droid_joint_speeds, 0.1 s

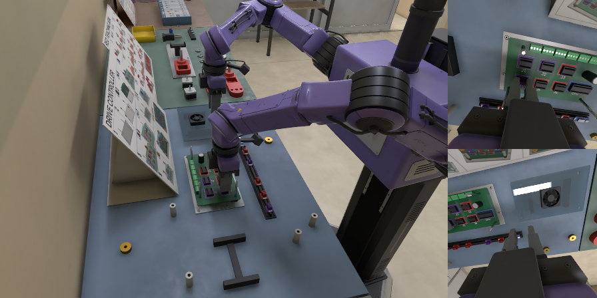R joints 130 66 58 117 -42 -106 85, 440 -280 132, 1 0 -100, -10 -99 0, 25. L joints 125 -4 44 85 -23 -65 70, 486 -33 43, 0 0 -100, -10 -100 0, 13. Torso joints 656. Base. Camera 707 562 696, -26 -72 -64, -95 32 3

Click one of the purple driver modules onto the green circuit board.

[-0.01, 0.00, 0.00, -0.01, 0.00, 0.01, -0.01, 0.73, -0.01, 0.00, 0.00, -0.01, 0.00, 0.00, -0.01, 1.00, 0.001, 0.000, 0.000, 0.00]
